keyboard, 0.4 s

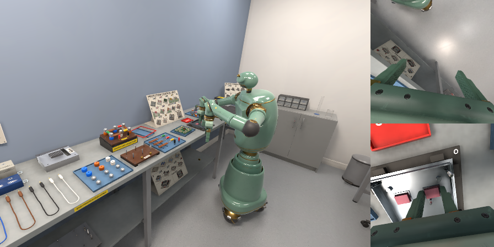R 196 599 1605, -1 100 1, 60 0 80, 35. L 181 504 1066, -1 100 0, -7 0 -100, 110. Base. Camera 627, 2 37 93, 100 -7 0

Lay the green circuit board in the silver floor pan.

R> r35
